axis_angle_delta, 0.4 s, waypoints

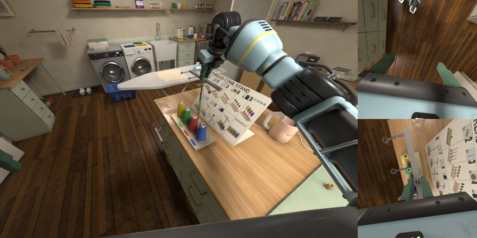R 691 -182 334, 31 13 -94, 37 -93 -1, 20. L 280 396 311, 0 0 -100, -43 90 0, 110. Base. Camera 147 -8 564, 74 -7 -67, -10 -100 0

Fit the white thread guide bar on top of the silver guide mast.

right position: 0.0 0.0 -0.3; gripper: 4.0
left position: 0.0 0.0 0.0
base: 0.0 0.0 0.0
